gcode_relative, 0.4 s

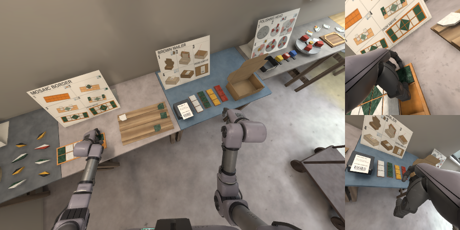R 421 -290 257, 0 0 -100, 98 -17 0, 32, tips 16 14 110, 24 79 111, 5 43 74, -11 40 66, -27 38 60. L 412 508 9, 1 1 -100, -90 -44 -2, 27, tips 15 -17 109, 23 -73 110, 5 -45 63, -12 -43 56, -28 -41 51. Base. Head -2 68. Camera 217 -2 881, 37 -1 -93, -3 -100 0

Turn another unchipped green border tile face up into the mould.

T1 G91 G1 X0.0 Y0.0 Z0.0 A0.0 B0.0 C0.0 S32.3
T2 G91 G1 X-0.4 Y-0.3 Z-1.9 A0.0 B0.0 C0.0 S11.7
T2 M100 (thumb) -1.3 6.2 2.1
T2 M100 (index) 0.0 -5.4 2.5
